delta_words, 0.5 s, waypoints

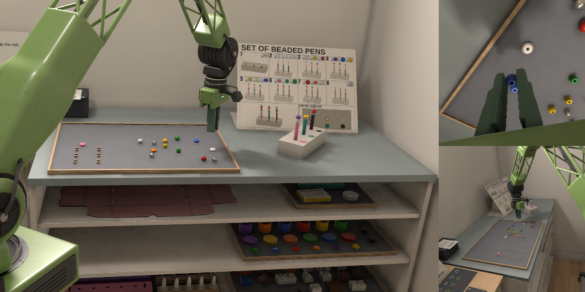R 19 525 1509, 0 100 0, -41 0 -91, 15. Base. Camera 579, 3 35 94, 100 -8 0

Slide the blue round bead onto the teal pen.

R right 163 up 99 away 37 ccw 1 close 2 B500500500
